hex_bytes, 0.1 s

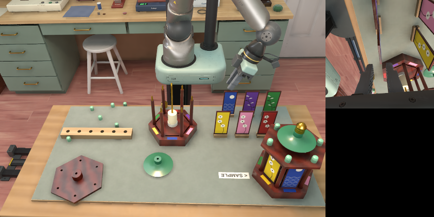R 224 649 830, -42 91 2, -5 0 -100, 22. Camera 820, -3 67 74, 100 4 0

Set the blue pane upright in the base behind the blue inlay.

832805810800800800CD4
